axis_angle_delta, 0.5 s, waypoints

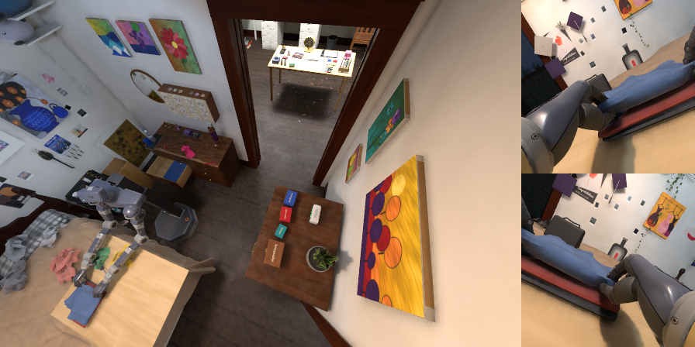R 774 -112 64, 66 18 -73, 74 -2 67, 1, tips 21 44 122, 16 61 126, 4 58 124, -12 53 122, -28 54 109. L 780 79 63, 64 -23 -73, -75 2 -67, 1, tips 18 -44 122, 19 -62 126, 4 -58 125, -13 -53 122, -27 -54 109. Base. Camera 91 1491 1782, -43 -22 -88, -32 95 -8

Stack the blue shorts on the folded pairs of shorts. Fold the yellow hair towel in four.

right position: -0.1 -0.1 -0.1; rotation: -0.19 0.81 -0.55 0.2; gripper: 0.0; thumb: -0.1 2.8 -1.6; index: 0.3 -2.5 -1.0; middle: 0.0 -0.8 -0.3; ring: 0.0 0.0 0.0
left position: 0.0 0.1 0.0; rotation: 0.31 -0.51 0.80 0.4; gripper: 0.0; thumb: 0.2 -2.9 -1.6; index: 0.0 2.3 -0.9; middle: 0.1 1.0 -0.5; ring: 0.0 0.1 -0.1
